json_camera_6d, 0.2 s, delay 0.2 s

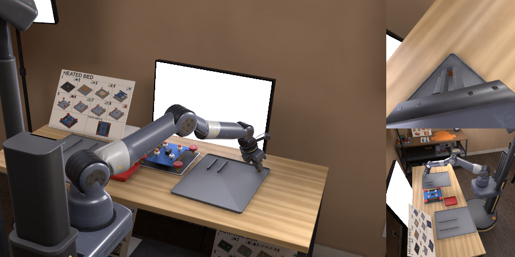R 283 168 1945, 37 70 61, 54 37 -76, 13. Base. Camera 976, 3 -91 -42
{"arm": {"position": [0.283, 0.168, 1.945], "rotation": [0.753, -0.612, 0.241, 0.542, 0.369, -0.755], "gripper": 0.013}, "base": [0.000, 0.000, 0.000]}

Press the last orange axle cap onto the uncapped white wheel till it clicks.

{"arm": {"position": [0.283, 0.162, 1.942], "rotation": [0.753, -0.613, 0.240, 0.542, 0.369, -0.755], "gripper": 0.000}, "base": [0.000, 0.000, 0.000]}
